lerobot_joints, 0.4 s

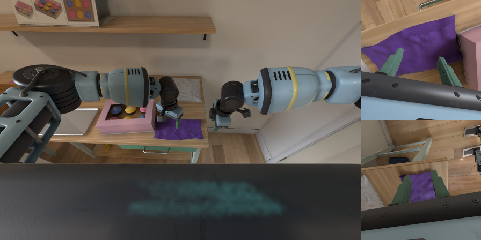R joints 107 38 -116 114 78 -65 -11, 426 -163 111, 18 2 -98, -98 1 -18, 40. L joints 97 17 -106 89 89 -74 41, 450 46 88, 1 0 -100, 53 85 0, 70. Torso joints 516. Base. Head 0 52. Camera 89 0 574, 62 0 -79, 0 -100 0
{"right_j1.pos": 107.2, "right_j2.pos": 37.6, "right_j3.pos": -116.2, "right_j4.pos": 113.7, "right_j5.pos": 78.2, "right_j6.pos": -64.9, "right_j7.pos": -10.9, "right_grip.pos": 36, "left_j1.pos": 96.6, "left_j2.pos": 16.5, "left_j3.pos": -105.9, "left_j4.pos": 89.0, "left_j5.pos": 88.7, "left_j6.pos": -73.6, "left_j7.pos": 40.8, "left_grip.pos": 63, "t1.pos": 515.9, "forward.pos": 0.0, "left.pos": 0.0, "turn_left.pos": 0.0, "pan.pos": 0.0, "tilt.pos": 52.0}

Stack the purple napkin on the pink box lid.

{"right_j1.pos": 106.8, "right_j2.pos": 40.6, "right_j3.pos": -115.0, "right_j4.pos": 112.4, "right_j5.pos": 83.2, "right_j6.pos": -63.7, "right_j7.pos": -15.1, "right_grip.pos": 36, "left_j1.pos": 94.9, "left_j2.pos": 12.3, "left_j3.pos": -105.9, "left_j4.pos": 82.7, "left_j5.pos": 89.9, "left_j6.pos": -73.0, "left_j7.pos": 55.3, "left_grip.pos": 63, "t1.pos": 516.1, "forward.pos": 0.0, "left.pos": 0.0, "turn_left.pos": 0.0, "pan.pos": -0.1, "tilt.pos": 52.0}
